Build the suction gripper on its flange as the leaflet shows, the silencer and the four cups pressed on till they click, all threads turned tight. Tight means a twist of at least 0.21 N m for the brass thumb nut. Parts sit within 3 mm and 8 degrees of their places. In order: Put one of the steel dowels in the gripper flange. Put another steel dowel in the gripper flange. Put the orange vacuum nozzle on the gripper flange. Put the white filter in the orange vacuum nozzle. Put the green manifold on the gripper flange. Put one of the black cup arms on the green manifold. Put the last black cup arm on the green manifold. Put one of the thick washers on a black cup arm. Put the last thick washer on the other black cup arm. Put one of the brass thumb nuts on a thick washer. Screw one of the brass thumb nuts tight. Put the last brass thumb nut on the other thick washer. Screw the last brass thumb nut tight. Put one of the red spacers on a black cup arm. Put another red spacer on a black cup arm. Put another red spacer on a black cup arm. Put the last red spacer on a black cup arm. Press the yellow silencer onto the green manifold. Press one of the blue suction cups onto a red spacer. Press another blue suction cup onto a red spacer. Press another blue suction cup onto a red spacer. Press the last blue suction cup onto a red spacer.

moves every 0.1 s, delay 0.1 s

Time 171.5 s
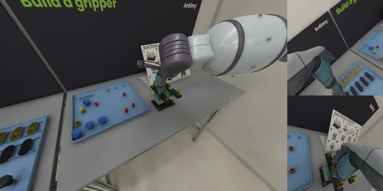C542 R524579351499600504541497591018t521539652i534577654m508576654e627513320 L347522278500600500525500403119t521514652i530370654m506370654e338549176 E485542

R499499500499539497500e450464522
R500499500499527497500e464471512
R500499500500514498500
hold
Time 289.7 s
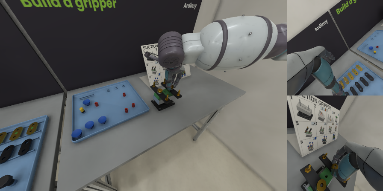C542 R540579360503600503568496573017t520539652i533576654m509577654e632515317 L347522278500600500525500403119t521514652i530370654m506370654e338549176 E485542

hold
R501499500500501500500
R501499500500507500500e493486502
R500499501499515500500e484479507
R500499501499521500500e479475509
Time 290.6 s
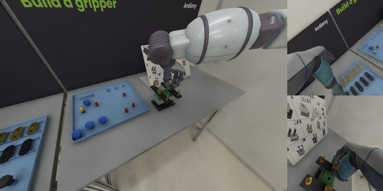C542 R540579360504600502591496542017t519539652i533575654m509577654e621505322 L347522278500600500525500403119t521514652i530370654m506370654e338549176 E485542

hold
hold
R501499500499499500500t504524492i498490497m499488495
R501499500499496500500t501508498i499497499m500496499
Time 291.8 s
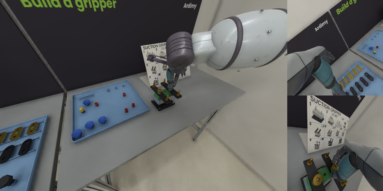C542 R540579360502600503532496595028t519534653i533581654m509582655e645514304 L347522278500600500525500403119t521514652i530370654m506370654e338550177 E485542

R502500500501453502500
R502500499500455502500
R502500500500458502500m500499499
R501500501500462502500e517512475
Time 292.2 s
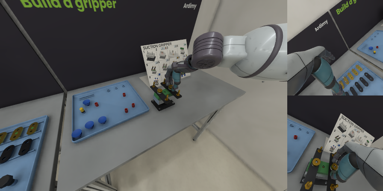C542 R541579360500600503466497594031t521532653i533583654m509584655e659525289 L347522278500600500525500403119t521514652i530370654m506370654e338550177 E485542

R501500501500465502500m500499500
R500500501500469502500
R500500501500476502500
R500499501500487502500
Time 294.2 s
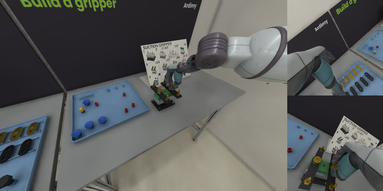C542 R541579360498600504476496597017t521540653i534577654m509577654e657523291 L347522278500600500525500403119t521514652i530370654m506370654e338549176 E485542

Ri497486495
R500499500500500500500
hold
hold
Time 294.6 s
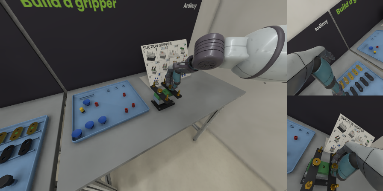C542 R541579360499600504480496598017t521540653i534577654m509576654e656522292 L347522278500600500525500403119t521514652i530370654m506370654e338549176 E485542

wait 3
R500498500
hold
hold
R499498500500508500500
R499498500500516500500
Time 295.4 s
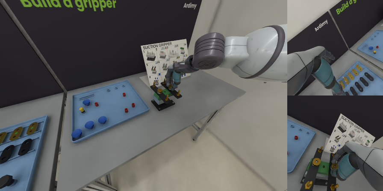C542 R541579360499600504484496599017t522540653i533577654m509576654e655521293 L347522278500600500525500403119t521514652i530370654m506370654e338549176 E485542

R499498500500521500500t504529489i498487496m499484493
R499498500500523500500t504530489e480483521
R499498500500520499500t504531488i498486496m499483493
R499498500500515499500i498486495
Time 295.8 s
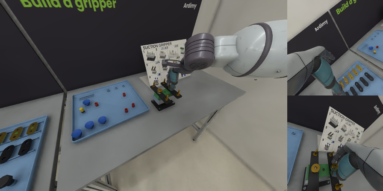C542 R541579360500600504515496599017t521539653i534577654m510577655e649516301 L347522278500600500525500403119t521514652i530370654m506370654e338549176 E485542

R499499500500508499500
hold
hold
hold
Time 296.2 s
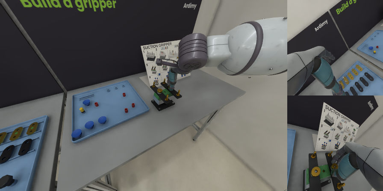C542 R540579360501600504521496598017t520540653i534577654m510577655e646515303 L347522278500600500525500403119t521514652i530370654m506370654e338549176 E485542

R500499500500508500500
R500499501500517500500
R499499501500522500500
R499498501500523500500t507532488m498482492e476487520
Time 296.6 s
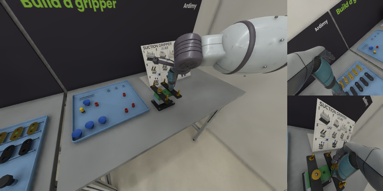C542 R541579360501600504540496591017t520539653i534576654m510577655e641513308 L347522278500600500525500403119t521514652i530370654m506370654e338549176 E485542

R499498501500520500500
R499499501500515499500
R500499501500508499500
hold
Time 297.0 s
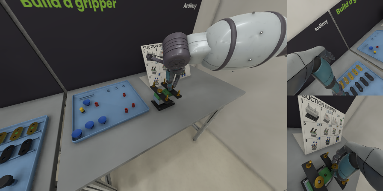C542 R540579360502600504559495581016t519540653i534576654m509576655e635510313 L347522278500600500525500403119t521514652i530370654m506370654e338549176 E485542

hold
R500498501500510500500t510532488
R500499501499519500500
R499499502499525500500e478492516
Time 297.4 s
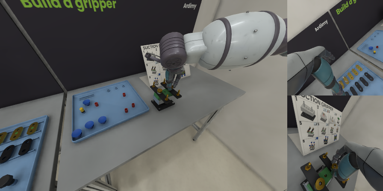C542 R540579360503600503569496572016t519539653i535576654m509575655e631510316 L347522278500600500525500403119t521514652i530370654m506370654e338549176 E485542

R499498502500527500500
R500499502500523499500e478487512
R500499502500517499500e482482507
R500498502500510500500t512532487
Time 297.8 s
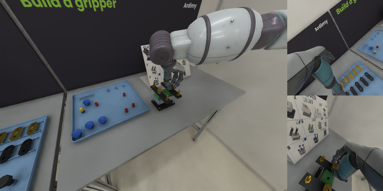C542 R540579360504600502588496547016t517540653i535576654m509576655e622505321 L347522278500600500525500403119t521514652i530370654m506370654e338549176 E485542

hold
hold
Rt514532487
Rt511525492i497490497m499487494
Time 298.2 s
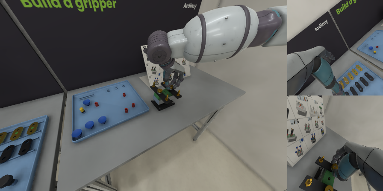C542 R540579360504600502589496545016t517539652i535576654m509576655e621504321 L347522278500600500525500403119t521514652i530370654m506370654e338549177 E485542

Rt504509498i499497499m500495498
Rt499500500i500501500m500501500
R500499501t500499500
Ri500501500m500501500
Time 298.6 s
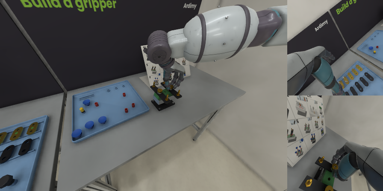C542 R540579360504600502590496544020t516537653i535577654m509577655e621504321 L347522278500600500525500403119t521514652i530370654m506370654e338549176 E485542

Rt501500500i500501500
Rt501498500i500503500m500503500
Rt503494500i500508500m500508499
Rt505493500i499508501m500509499
Rt504496500m500506499
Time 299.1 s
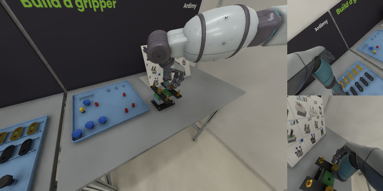C542 R540579360504600502590496544029t518533653i535582654m509583655e621504321 L347522278500600500525500403119t521514652i530370654m506370654e338549176 E485542

Rt502499500i499501500m500501500
Rt501501500m500498500
Ri500499500
hold
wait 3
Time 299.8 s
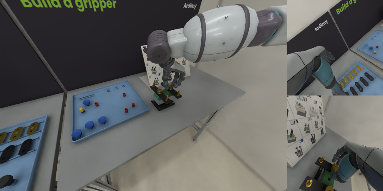C542 R540579360504600502590496544033t521531653i534585655m509585654e621504321 L347522278500600500525500403119t521514652i530370654m506370654e338549176 E485542

hold
R500501500
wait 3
R500500500500499500500
R500501500500496500500t501504499i499497499m500498499
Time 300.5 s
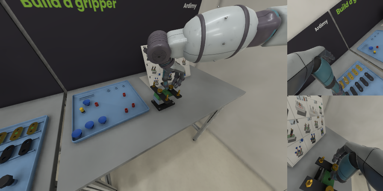C542 R540579360504600502590496544033t521531653i534585655m509585654e621504321 L347522278500600500525500403119t521514652i530370654m506370654e338549176 E485542

R501501500500488500500t500501500i500498500m500499500
R501500499500480500500t500502500m500499500e517500488
R501500499500469500500t501508498i500497499m500497499
R501499498501459500500t500499500i500501500m500500501e540509471
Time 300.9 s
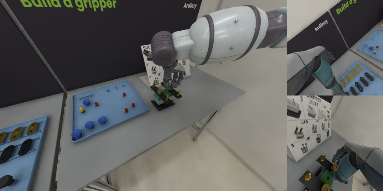C542 R540579360503600502573496568028t522534652i534582654m509583654e628505317 L347522278500600500525500403119t521514652i530370654m506370654e338549176 E485542

R502499498501452501500t500498501i500501501m500500501
R503499499501449501500i500502501e555527454
R503500500501450501500
R502500500501452501500e546530453
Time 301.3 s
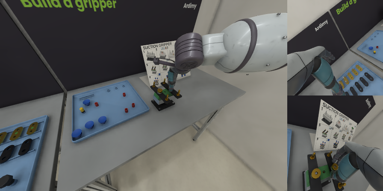C542 R540579360502600504510496599031t521532653i534583655m509583655e648514300 L347522278500600500525500403119t521514652i530370654m506370654e338549177 E485542

R502500500501456502500
R502499500500460502500
R502499501500463502500
R502499502500464502500
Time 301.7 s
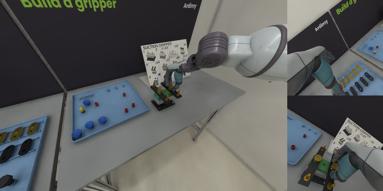C542 R541579360500600504451497587031t522532653i534583655m509583655e660524287 L347522278500600500525500403119t521514652i530370654m506370654e338549177 E485542

R502500502500465502500
R501500502500466502500
R501500502500468501500e500508502
R501500502499472501500
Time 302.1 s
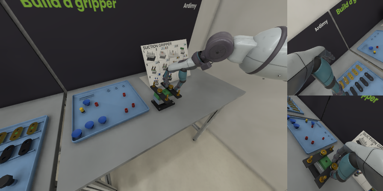C542 R541579360497600503415496552031t522532653i534583655m509583655e661527285 L347522278500600500525500403119t521514652i530370654m506370654e338549176 E485542

R500500501499481501500
hold
R500500500
hold
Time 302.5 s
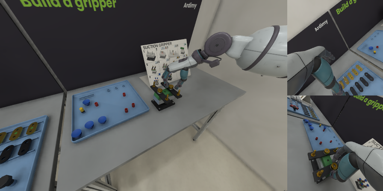C542 R541579360496600502407495537031t522532653i534583655m509583655e661528286 L347522278500600500525500403119t521514652i530370654m506370654e338549176 E485542

Rt500502500i500499500m500498500
R499501499t500505500i500495500m500495500
R499501498500501500500t500506500i500494500m500494500
R499500498500503500500t500506500i500494500m500494500
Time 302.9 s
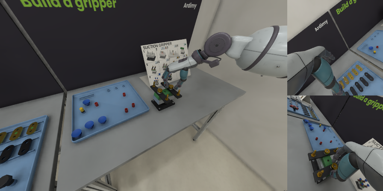C542 R541579360496600502408495538023t522536653i534580655m509579655e661528286 L347522278500600500525500403119t521514652i530370654m506370654e338549176 E485542

R500500499500504500500t500505500i500499500m500499500
R500500499500510500500t501508498i499495499m500495498
R500500499500517500500t502520493i498489496m500489495
R500500499500521500500t504531488i498483494m499483492
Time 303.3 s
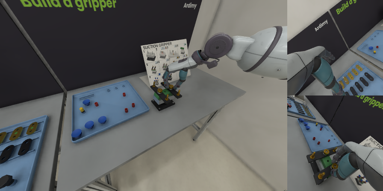C542 R541579360496600502414496551019t520539653i534578655m509578655e661528285 L347522278500600500525500403119t521514652i530370654m506370654e338549176 E485542

R500500500500523500500t505532487m499482492
R500499500500523500500i497484494
R500499500500523500500t506524492i497488496m499485494
R500499500501520500500t508526491i496487496m499484493
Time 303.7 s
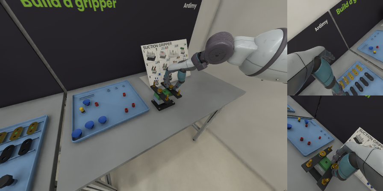C542 R541579360497600503436496577016t517541652i535576654m509578655e662528285 L347522278500600500525500403119t521514652i530370654m506370654e338549176 E485542

R500499500501515500500t510529489i497485495m499482492
R500499500500509500500t512531488i497484495m499481492
hold
Rt513531488m498482492
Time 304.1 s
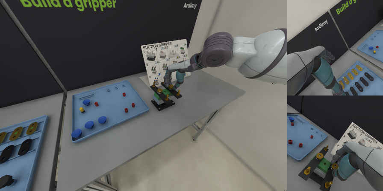C542 R541579360497600504448495585015t516541652i536575654m510577655e661528286 L347521278500600500525500403119t521514652i530370654m506370654e338549176 E485542

Rt513532488
hold
Rt514532488i495484494
R500499500500503500500
R499500499500510500500e496494505
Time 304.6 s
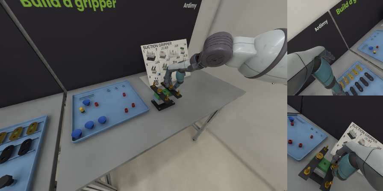C542 R541579360497600504449495586015t517541652i535576655m508576654e661528286 L347521278500600500525500403119t521514652i530370654m506370654e338549176 E485542

R499500499500517499500t515532487i496483493
R499499500500522499500
R499500500500523500500
R499499500500520500500t517532487
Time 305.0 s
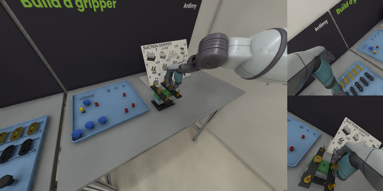C542 R541580360498600504474495596014t516541652i535575654m508576654e658525291 L347522278500600500525500403119t521514652i530370654m506370654e338549176 E485542

R500499500500514500500
R500499500500508499500t519532487
hold
hold
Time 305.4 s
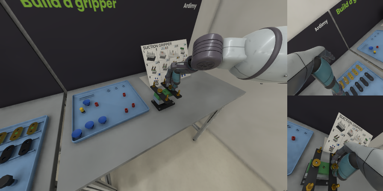C542 R541580360499600505486495599014t515541652i536575654m508576654e655524294 L347522278500600500525500403119t521514652i530370654m506370654e338549176 E485542

Rt514522493i497489496m500489495
Rt503505499i499497499m500497499
Rt500499500i500501500m500501500
hold
Rt501500500i499501500
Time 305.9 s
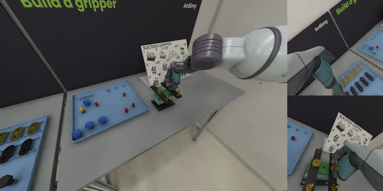C542 R541579360500600505486495599018t514539652i536577654m508578655e655524294 L347522278500600500525500403119t521514652i530370654m506370654e338549176 E485542

Rt501500500i500501500m500501500
Rt501497500i500503500m500503500
Rt504492500i499507500m500508500
Rt506491500i499509499
Rt505495501i498505500m501504500
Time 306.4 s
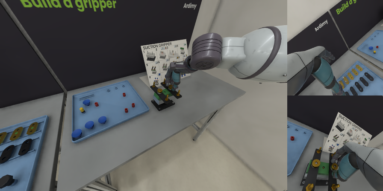C542 R541579360500600505487495599029t517534653i536582654m508583655e655524294 L347522278500600500525500403119t521514652i530370654m506370654e338549176 E485542

Ri499501500
hold
Rt501501500i499499500
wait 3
R500493500t500503500i500499501m500497500e500495499
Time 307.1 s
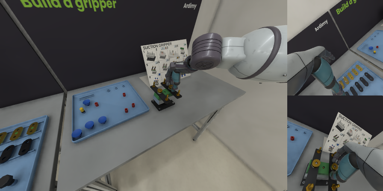C542 R541579360500600505487495599034t521531653i533585654m509585655e655524294 L347522278500600500525500403119t521514652i530370654m506370654e338549176 E485542

R500484500t500505500i500496501m500495500e499492499
R497475499500499500500i500495500e500490499
R494471499500498500500i500498499m500498499
R487474497500495500500t501508498i500496498m500495498
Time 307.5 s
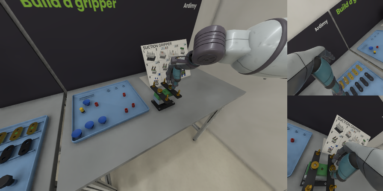C542 R540572359499600505486495599025t521535653i533581655m509581655e654520294 L347522278500600500525500403119t521514652i530370654m506370654e338549176 E485542

R478480496499491500500t500501500i500499500m500499500e491496512
R470491494499487500500t501504499i500497500m500497500
R464500493500485500500t501506498i500496499m499497499
R460507491500484500500t500497500i500500501m500501500
